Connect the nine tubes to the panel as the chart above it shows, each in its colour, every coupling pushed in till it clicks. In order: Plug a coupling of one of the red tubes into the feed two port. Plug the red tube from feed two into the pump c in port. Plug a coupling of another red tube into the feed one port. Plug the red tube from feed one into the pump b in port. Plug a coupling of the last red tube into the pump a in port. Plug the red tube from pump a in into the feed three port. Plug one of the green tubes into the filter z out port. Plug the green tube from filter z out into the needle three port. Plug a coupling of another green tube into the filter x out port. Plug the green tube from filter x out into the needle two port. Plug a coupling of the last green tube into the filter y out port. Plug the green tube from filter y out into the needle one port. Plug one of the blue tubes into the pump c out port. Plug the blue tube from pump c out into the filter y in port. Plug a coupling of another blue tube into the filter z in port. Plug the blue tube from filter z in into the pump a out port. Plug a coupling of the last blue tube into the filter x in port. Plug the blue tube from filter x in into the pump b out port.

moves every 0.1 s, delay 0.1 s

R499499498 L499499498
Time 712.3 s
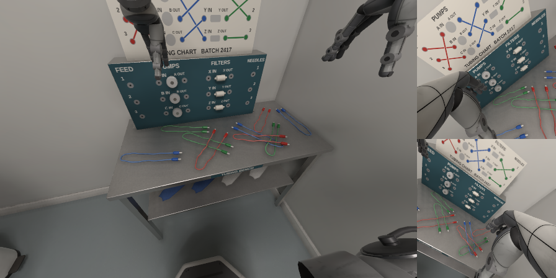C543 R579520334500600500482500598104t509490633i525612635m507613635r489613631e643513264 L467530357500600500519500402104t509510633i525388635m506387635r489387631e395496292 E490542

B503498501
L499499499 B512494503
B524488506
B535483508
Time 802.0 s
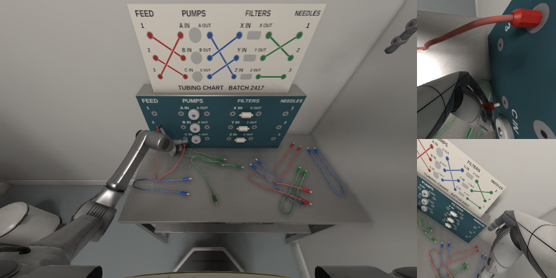C546 R597519319500600500499500600073t509490633i517612634m507547580r489544571e648512239 L467650383568540561550413501003t517464622i519438624m507451567r489453560e406630279 E500546

L499500508494502500500t501487495
L499499507496502500500t501487495
L499499506498501500500t501487496
L498499505t501487496e506499505
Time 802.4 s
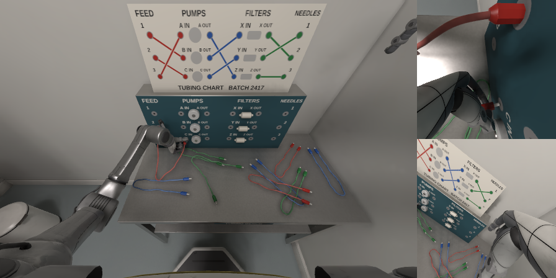C547 R597519319500600500499500600073t509490633i517612634m507547580r489544571e648512239 L467650386570545556550414506003t517464622i519438624m507451567r489453560e407626285 E500546

L498499505t501487496
L498499506t501487495
L499499509t502485495i503514493r500501501
L499499511t501483493i503516491
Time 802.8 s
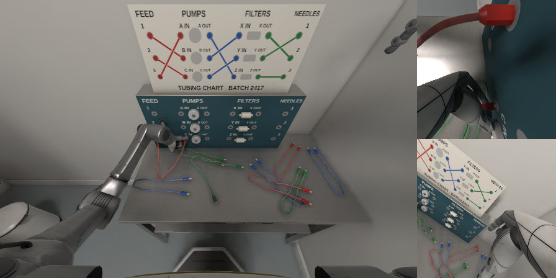C546 R597519319500600500499500600073t509490633i517612634m507547580r489544571e648512239 L467651388570545556550414506003t517464622i519438624m507451567r489453560e408626286 E500546

L498498511t502480492i504519489
L498499509t502478491i504521488
Lt503475490i505523486
L498499502t503474489i505524485
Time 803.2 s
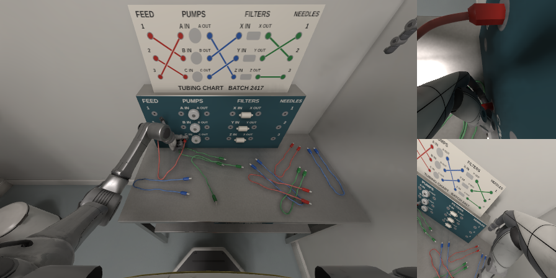C546 R597519319500600500499500600073t509490633i517612634m507547580r489544571e647512240 L467651391570545556550414507003t517463622i519438623m507451567r489454560e408625289 E500546

L498499496t503474489
L498499495t503474489
Lt503474489
Lt503474489
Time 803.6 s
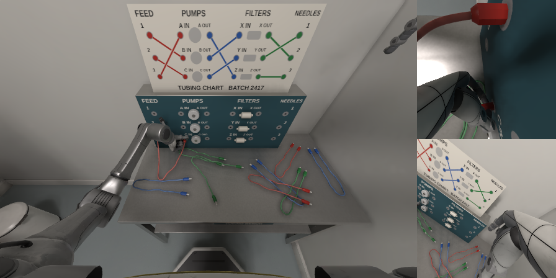C547 R597519319500600500499500600073t509490633i517612634m507547580r489544571e648512238 L467650389570545556550414507003t517463622i519438623m507451567r489454561e408625287 E500546

Lt503474489
Lt503474489
Lt503474488
Lt503474488
Lt503474488
Lt503474488
Lt503474488
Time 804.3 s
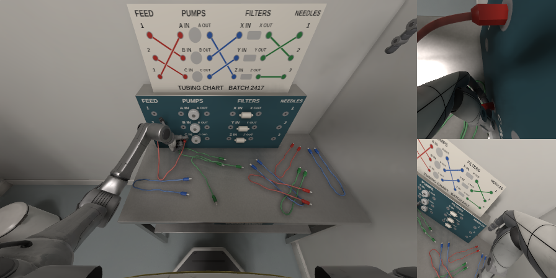C547 R597519319500600500499500600073t509490633i517612634m507547580r489544571e648512238 L467650389570545556550414506002t517463622i519438624m507451567r489454561e408625287 E500546

Lt503474488
Lt503474488
Lt503474488
Lt503474488
Lt503474488
Lt503474488
Lt503474488
Lt503474488
Lt503474488
Lt503474488
Lt503474488
Lt503474488
Lt503474488
Lt503474488
Lt503474488
Lt503474488
Lt503474488
Lt503474488
Lt503474488
Lt503474488
Lt503474488
Lt503474488
Lt503474488
Lt503474488
Lt503474488
Lt503474488
Lt503474488
Lt503474488
Lt503474488
Lt503474488
Lt503474488
Lt503474488
Lt503474488
Lt503474488
Lt503474488
Lt503474488
Lt503474488
Lt503474488
Lt503474488
Lt503474488
Lt503474488
Lt503474488
Lt503474488
Lt503474488
Lt503474488
Lt503474488
Lt503474488
Lt503474488
Lt503474488
Lt503474488
Lt503474488
Lt503474488
Lt503474488
Lt503474488
Lt503474488
Lt503474488
Lt503474488
Lt503474488
Lt503474488
Lt503474488
Lt503474488
Lt503474488
Lt503474488
Lt503474488
Lt503474488
Lt503474488
Lt503474488
Lt503474488
Lt503474488
Lt503474488
Lt503474488
Lt503474488
Lt503474488
Lt503474488
Lt503474488
Lt503474488
Lt503474488
Lt503474488
Lt503474488
Lt503474488
Lt503474488
Lt503474488
Lt503474488
Lt503474488
Lt503474488
Lt503474488
Lt503474488
Lt503474488
Lt503474488
Lt503474488
Lt503474488
Lt503474488
Lt503474488
Lt503474488
Lt503474488
Lt503474488
Lt503474488
Lt503474488
Lt503474488
Lt503474488
Lt503474488
Lt503474488
Lt503474488
Lt503474488
Lt503474488
Lt503474488
Lt503474488
Lt503474488
Lt503474488
Lt503474488
Lt503474488
Lt503474488
Lt503474488
Lt503474488
Lt503474488
Lt503474488
Lt503474488
Lt503474488
Lt503474488
Lt503474488
Lt503474488
Lt503474488
Lt503474488
Lt503474488
Lt503474488
Lt503474488
Lt503474488
Lt503474488
Lt503474488
Lt503474488
Lt503474488
Lt503474488
Lt503474488
Lt503474488
Lt503474488
Lt503474488
Lt503474488
Lt503474488
Lt503474488
Lt503474488
Lt503474488
Lt503474488
Lt503474488
Lt503474488
Lt503474488
Lt503474488
Lt503474488
Lt503474488
Lt503474488
Lt503474488
Lt503474488
Lt503474488
Lt503474488
Lt503474488
Lt503474488
Lt503474488
Lt503474488
Lt503474488
Lt503474488
Lt503474488
Lt503474488
Lt503474488
Lt503474488
Lt503474488
Lt503474488
Lt503474488
Lt503474488
Lt503474488
Lt503474488
Lt503474488
Lt503474488
Lt503474488
Lt503474488
Lt503474488
Lt503474488
Lt503474488
Lt503474488
Lt503474488
Lt503474488
Lt503474488
Lt503474488
Lt503474488
Lt503474488
Lt503474488
Lt503474488
Lt503474488
Lt503474488
Lt503474488
Lt503474488
Lt503474488
Lt503474488
Lt503474488
Lt503474488
Lt503474488
Lt503474488
Lt503474488
Lt503474488
Lt503474488
Lt503474488
Lt503474488
Lt503474488
Lt503474488
Lt503474488
Lt503474488
Lt503474488
Lt503474488
Lt503474488
Lt503474488
Lt503474488
Lt503474488
Lt503474488
R497499499500500503500t501505501i499492501 Lt502477490i504521487m500501501
R496499500500500507500t501509501i499489501 Lt501489496i502509494m500501505r500502504
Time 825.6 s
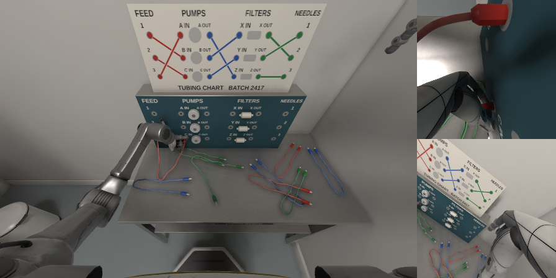C547 R596519319500600500499500600073t509490633i517612634m507547580r489544571e648512238 L467650389570545556550414506002t517463622i519438624m507451568r489454561e408625287 E500546

R493499502499499515500t502511501i500488501 Lt499504499i499494499m500502508r500501506
R489499505499498524500t502510500i500490499 Lt499509500i498489500m500500506r500503508
R486499508499498531500t502509499i500489496 Lt498510500i497488500m500500507r500502508
R485501509498498535500t502509495i500490492 Li499493501m500500505r500501507
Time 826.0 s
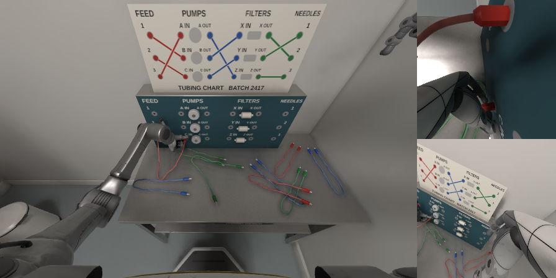C547 R592519321474597498497501600051t511504634i516595635m507547580r489544571e650517240 L466650389570545556550414506012t517469622i518430623m507452575r489457568e408625287 E500546

R485502511498498536500t502509492i500490490 L498499497t500502500r500499505
R486502511498499536500t502509490i500491492 L496497494i500501500r500499503
R489502512496501536500t502509492i501491496 L491493487t500499500
R494501514494504536500t502510496 L487487477r500500499
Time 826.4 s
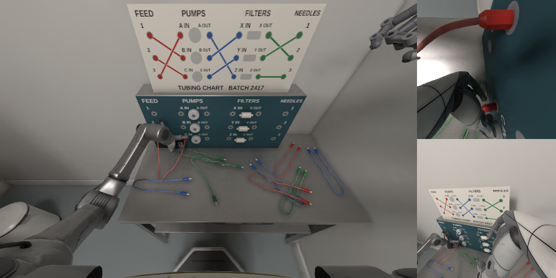C547 R584518326426567493494504600029t514518623i517580623m507547580r489544571e655539245 L465649386570545556550414506017t516473622i517426624m507453580r489456574e405626285 E500546

R499501517493506535500t501508499i500496500e503546506 L486476470r500500498e484502485
R502501518492508534500t501506500i500496500e501543503 L488462471r500500497e485497492
R504501519490509534500e499542502 L492449475e486490503
R504502519490509534500t499499501i501494499m500500499r500500499e497542502 L495439481499501499500e488483515
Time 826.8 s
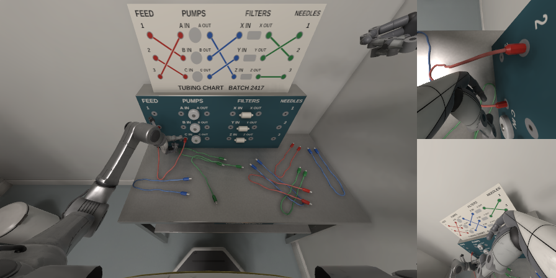C547 R584517334404529496500513599019t516526622i517575623m507547580r489544571e656553247 L460638376569545556550414506017t516473622i517426624m507453580r489456572e400626280 E500546

R505504520489510534500t500499500i500499500m500501500r500499500e496540500 L489441481498503497500e486482514
R506508521488511532500t500503499i500498500e495535496 L477452475496506494500e473480503
R507515521486512531500t501503500i500502501m500500501r500500501e496529492 L463463467495509491500e459480485
R510521522484514528500t500502500 L452473460494510488500e452481468
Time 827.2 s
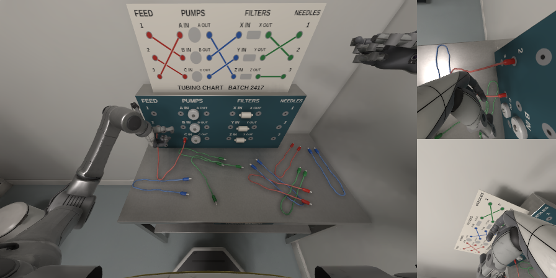C547 R586518343402482509503531595017t516527622i518572623m507547580r489543571e654569246 L454616366574543551546412507017t516473622i517426623m507453580r489456571e391619283 E500546

R513527524482515527500 L448477455495511486500e452483455
R514529525481515526500 L448477454497510484500
R515531525480514526500 L450474456499509484500
R515531526479515526500 L452471457500507484500e476494452
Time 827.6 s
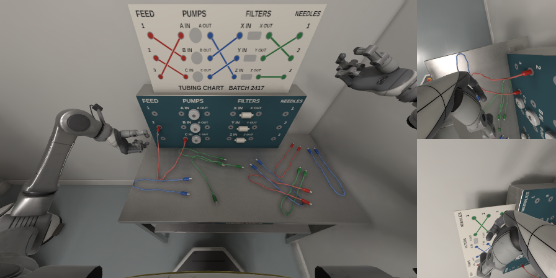C546 R594528356420453537504557582016t516528622i518574624m507547580r489543572e655575241 L434606348587529539529405507017t516472622i517426623m507453580r489456571e374612266 E500546

R513534524478515524500 L455468459502506484500e478490452
R510540519477516521500 L456467461504505484500
R508548513474516519500 L463470467504503485500
R505556509472516516500 L474479476503502489500e496500478
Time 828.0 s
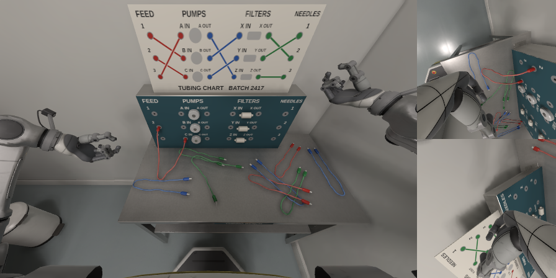C546 R600544367449447568497580560016t516528622i518574624m507547580r489543572e657564238 L416592331594509533508400502017t516472622i517426623m507453580r489456571e365609246 E500546

R504559508471516514500 L485487487502502493500e495497486
R506557507472516513500e494450522 L493494496
R509554506472516513500e496476521
R508558502470516512500e497493523
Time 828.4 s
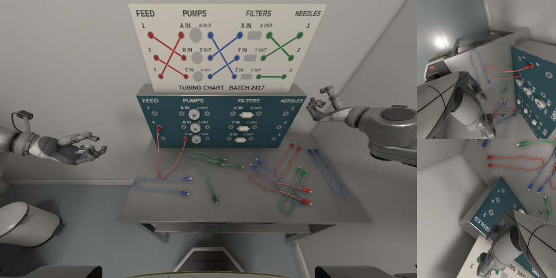C546 R603569372477471593487596527016t516528622i518574624m507547580r489543572e656540243 L411587326595500531500400500017t516472622i517426623m507453580r489456571e364608239 E500546

R505558496469516510500
R500558486467515507500
R495556479466514505500
R493555473466513503500
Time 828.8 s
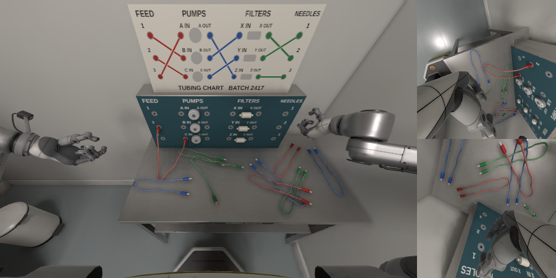C546 R606595370500512599476596488016t516528622i518574624m507547580r489543572e655539252 L411587326595500531500400500017t516472622i517426623m507453580r489456571e363608239 E500546

R492555471465512501500
R494554472465512501500
R494552472465512500500
R495547471465512498500
